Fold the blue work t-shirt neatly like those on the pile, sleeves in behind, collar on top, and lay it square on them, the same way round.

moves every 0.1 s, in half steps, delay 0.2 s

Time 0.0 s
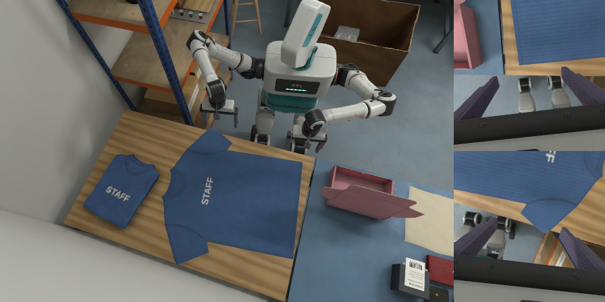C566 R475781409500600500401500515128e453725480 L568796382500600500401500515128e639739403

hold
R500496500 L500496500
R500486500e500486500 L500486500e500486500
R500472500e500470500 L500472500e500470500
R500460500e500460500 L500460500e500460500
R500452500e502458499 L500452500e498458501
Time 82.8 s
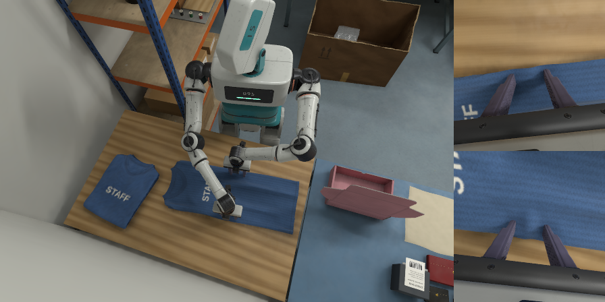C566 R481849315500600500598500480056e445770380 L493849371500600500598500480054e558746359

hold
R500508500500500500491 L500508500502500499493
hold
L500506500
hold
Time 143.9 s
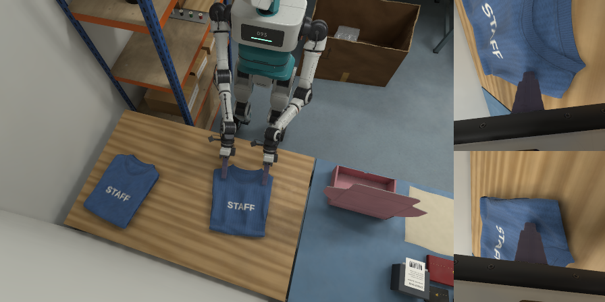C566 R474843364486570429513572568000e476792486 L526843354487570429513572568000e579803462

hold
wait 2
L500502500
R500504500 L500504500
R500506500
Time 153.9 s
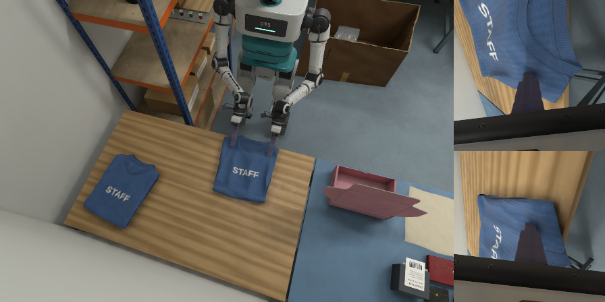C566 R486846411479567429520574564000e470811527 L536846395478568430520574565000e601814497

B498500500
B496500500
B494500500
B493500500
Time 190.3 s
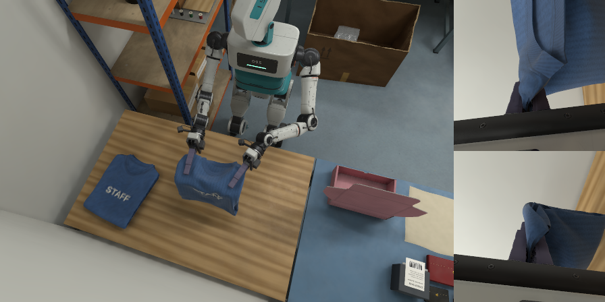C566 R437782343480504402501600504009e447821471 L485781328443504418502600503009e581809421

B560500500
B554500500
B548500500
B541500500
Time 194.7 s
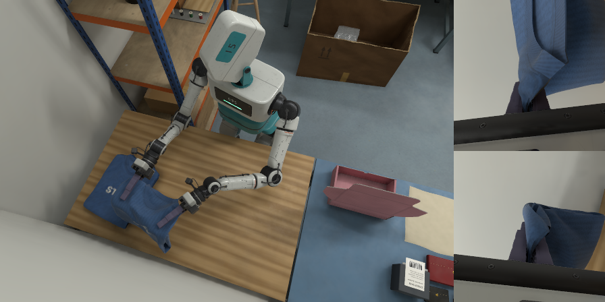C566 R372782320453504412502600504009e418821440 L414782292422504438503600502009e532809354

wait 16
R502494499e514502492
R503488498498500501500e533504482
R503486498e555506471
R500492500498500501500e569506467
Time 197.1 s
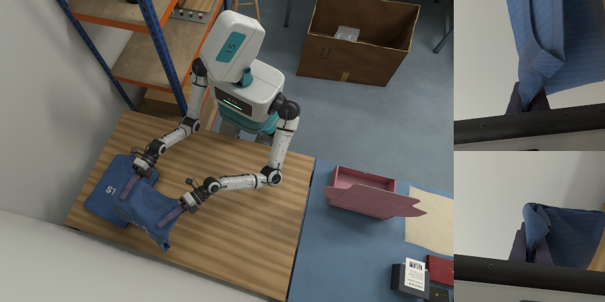C566 R372780320454503411501600503009e432822433 L414782292422504438503600502009e532809354

R498500501
hold
hold
hold
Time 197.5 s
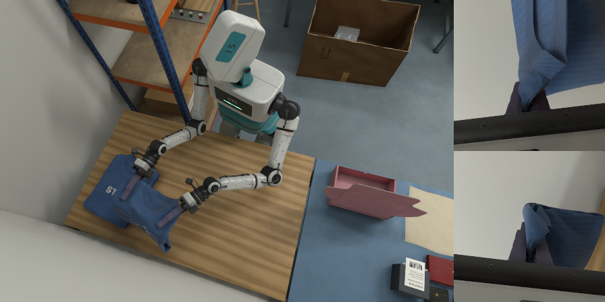C566 R372782320453504412501600504009e439822430 L414781292422504438503600502009e532809354

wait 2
Le505492492
Le516476481
Le523464472
Le521458470
Le521456473
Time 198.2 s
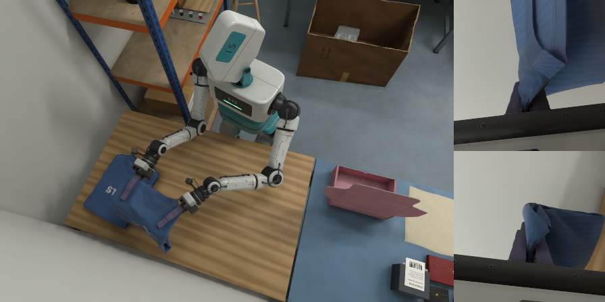C566 R372782320453504412501600504009e439822430 L414782292422504437503600502009e534807352

Le517454475
Le516452476
R494500501500498500500 L495500503500498500500e502464485
R479498504499496498500e462500514 L483500511500496500500
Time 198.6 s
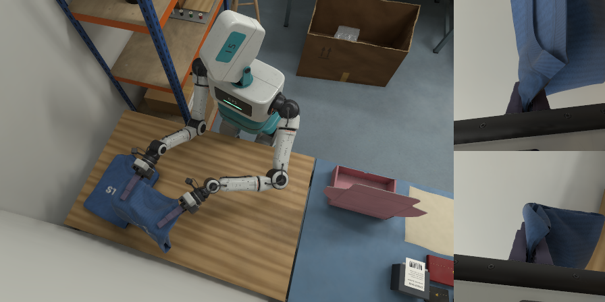C566 R372782320453504412501600504009e439822430 L414781292422503437502600502009e538798346

R464500506499492498500e442498520 L469500519500492500500
R455500507500490500500 L461500524500490500500
R450500507500488500500 L458500526499488498500
R446498508498486501500 L456498528499488498500
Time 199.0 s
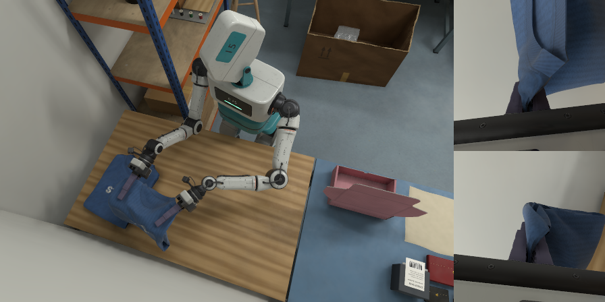C566 R368782320456504410502600504009e432822432 L410781294424503435502600503009e535794345

R443498510497486499500 L452498530500488500500
R441498511499486498500 L451498531500486500500
R441498511500486500500 L451498531498486501500
R441498511500488500500 L451500531498486501500
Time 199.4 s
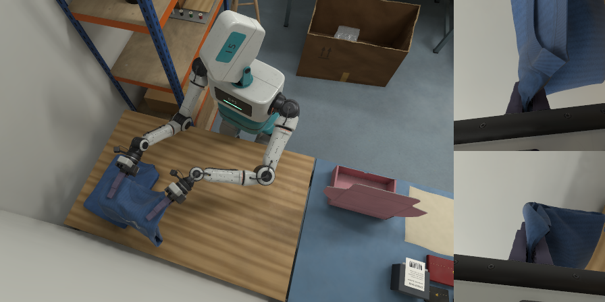C566 R356782322465504407501600504009e417818438 L400782300430504429503600503009e521794351

R445500511499488498500 L454500529500486500500
R450498510499488498500 L456498528500488500500e444474542
R454498510498490501500 L462498526500490500500e451470538
R462498507498492501500 L471500521499492498500e457478536
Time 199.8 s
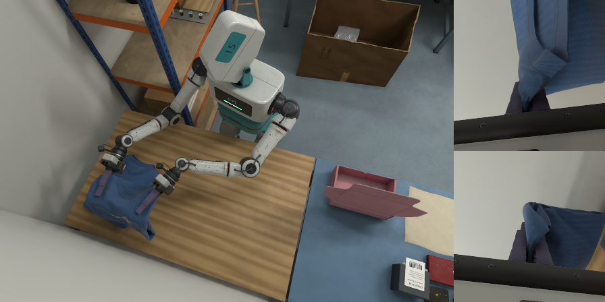C566 R343782324474504404501600504009e404811442 L389781306438504421502600503009e505792361

R474500504499494498500 L481500514499494498500e470486528
R489498502 L492498505
L498498501
hold
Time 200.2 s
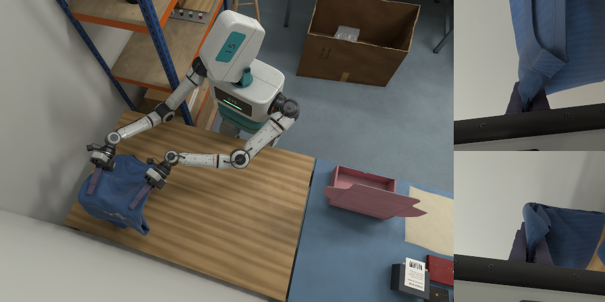C566 R334781326480503402501600503009e398803442 L382781311444504418502600503009e495787368

hold
hold
hold
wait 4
R500498500
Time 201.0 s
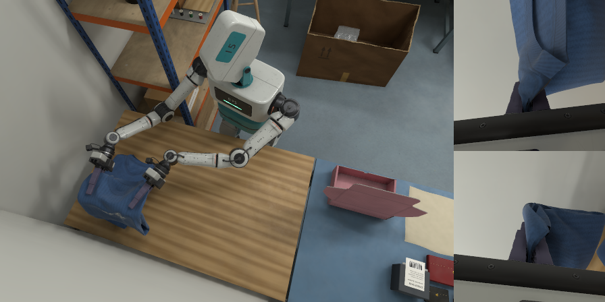C566 R334781326480503402501600503009e398803442 L382781311444504417502600503009e495787369

R500494500
R497490499499500503500e514498484
R497488499e524498474
R500492500498500501500e528500469
R500498500e529500468
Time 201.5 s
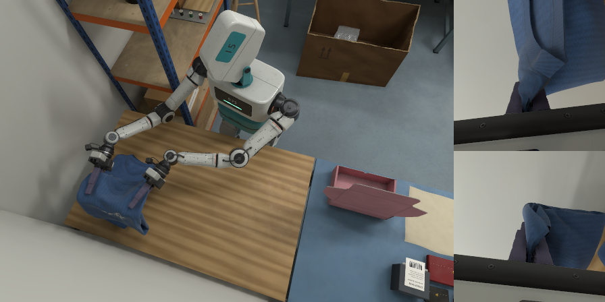C566 R334780326481503402500600503009e399803441 L382781311444504417502600503009e495787369

R500508500501500497500e527498471
R502510499e522498479
R502506499e513500490
R502502499e505500497
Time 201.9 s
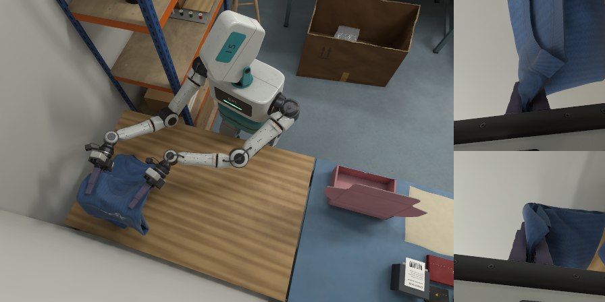C566 R334780326481503402501600503009e404802434 L382781311444504417502600503009e495787369

hold
hold
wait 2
R498496501
R495492503498502501500e509494488
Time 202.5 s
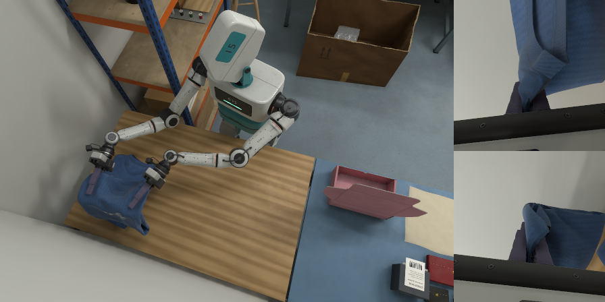C566 R334781326481503402501600503009e406802433 L382781311444504417502600503009e495787369

R493488504e518488477
R497492502e521482470
R498500501e525482472
R503506498e523482472
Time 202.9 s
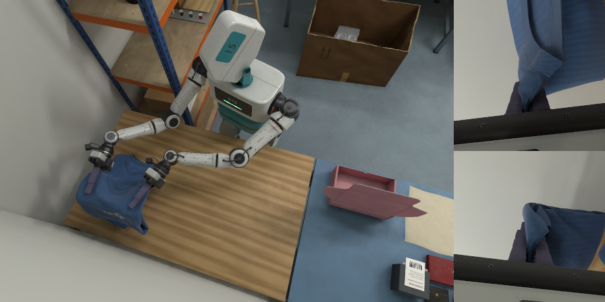C566 R333780326480502402501600502009e408801430 L382781311444504417502600503009e495787369

R507508496502500499500e520486478
R505506497e511492488
hold
hold
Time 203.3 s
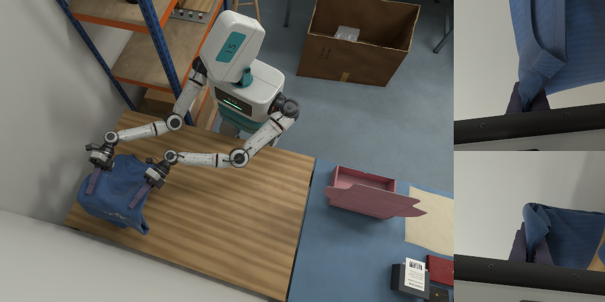C566 R334781326480503402501600503009e413797424 L382781311444504417502600503009e495787369

hold
B500500499
B500500497
B500500496
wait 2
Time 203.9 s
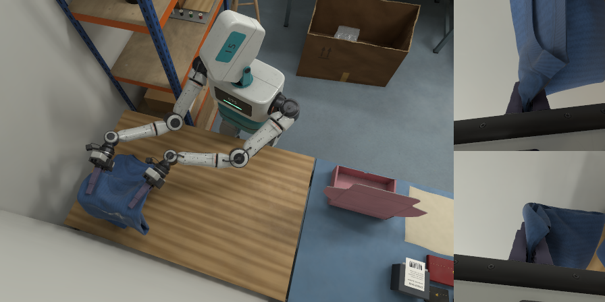C566 R334781326480503402501600503009e413796424 L381781311443504418502600503009e494787369

hold
hold
hold
hold
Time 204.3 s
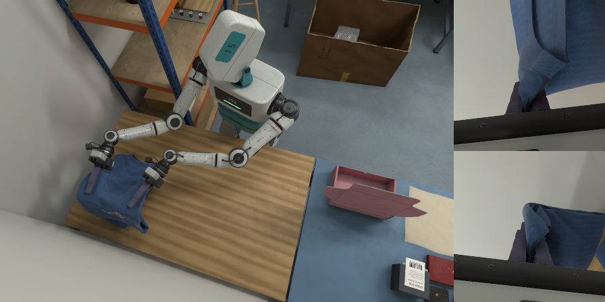C566 R333781327480503402501600503009e413796425 L381781312443504418502600503009e494787369

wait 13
B500500498
B500500497
hold
hold
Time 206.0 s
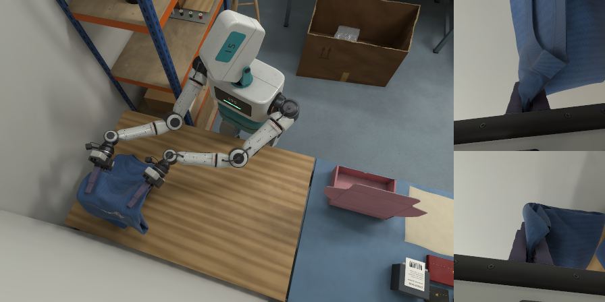C566 R333781328479503402501600503009e413796425 L381781312443504418502600503009e494787369

hold
hold
hold
hold
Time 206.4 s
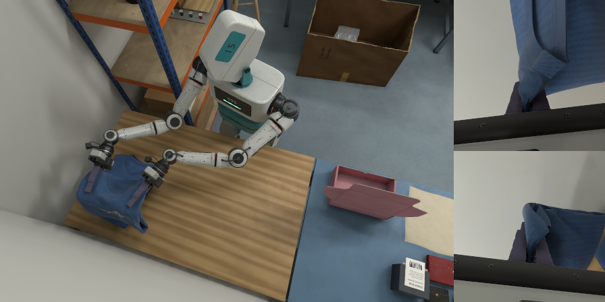C566 R332781328479503402501600503009e413796425 L380781313443504418502600503009e494787369

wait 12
B498500504
B491500516
B482499533
R506496499 L506496499 B473499548
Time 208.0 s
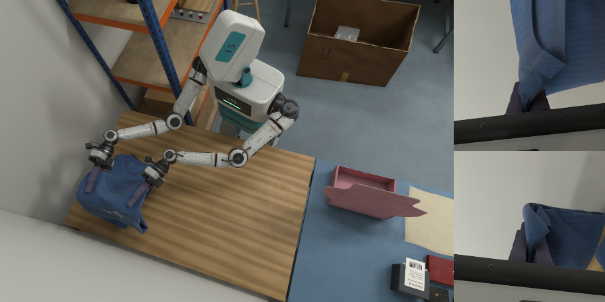C566 R332781328479503402501600503009e413796425 L380781312443504418502600503009e494787369

B467499559
R503498498500500500500 B465498564
L501498502 B465498563
B468498558
